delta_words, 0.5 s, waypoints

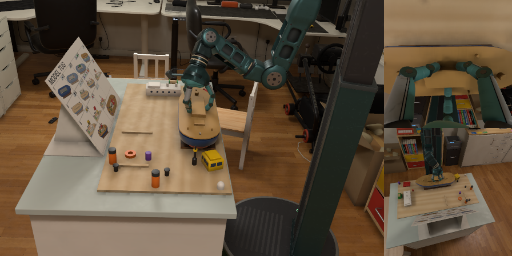R 41 614 1201, -1 100 4, 48 -3 88, 53, tips 0 -28 152, 24 14 154, -42 24 153. Base. Camera 716, 3 51 86, 100 -6 0

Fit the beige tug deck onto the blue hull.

R down 3 tipaway 0 open 26t500484499i509506500m487508500 B500500500
